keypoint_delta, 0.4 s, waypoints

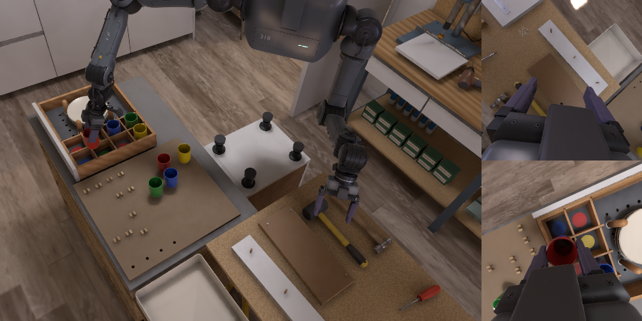R -465 1263 1091, -31 94 -15, -43 0 90, 56. L 418 1087 672, -12 87 -49, -97 -1 22, 94. Camera 1443, 9 78 62, 99 -11 0

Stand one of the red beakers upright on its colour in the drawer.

R426508525483500511506501506 L500500500
